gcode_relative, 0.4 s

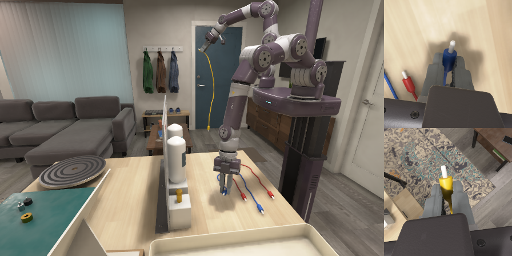R 398 -464 632, 56 -35 -75, -53 -85 0, 15. L 439 352 79, 8 23 -97, 88 -47 -3, 15. Base. Camera 632 938 540, -10 -94 -33, -99 11 -1

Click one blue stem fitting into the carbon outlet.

T1 G91 G1 X0.4 Y-0.3 Z-0.2 A0.0 B0.0 C0.0 S0.0
T2 G91 G1 X19.2 Y-48.7 Z6.0 A0.6 B1.3 C-22.4 S0.3
